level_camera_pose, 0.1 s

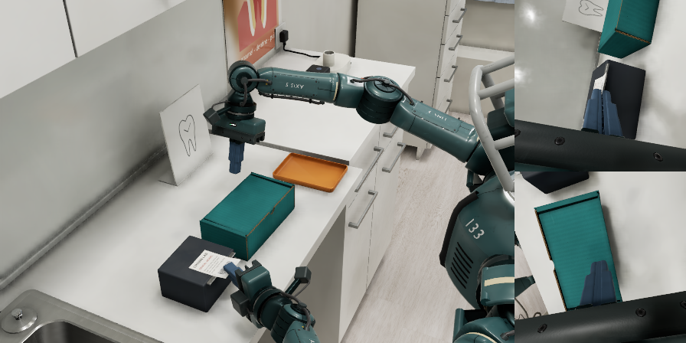R -78 721 1116, -13 97 -21, -85 0 52, 0. L -82 786 848, -53 15 83, 14 99 -8, 0. Base. Camera 867, -2 55 84, 100 4 0
R480680529487597479415500552000 L480696462447515583514599492000 B500500500

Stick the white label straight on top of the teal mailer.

L479694462447515583514599492000
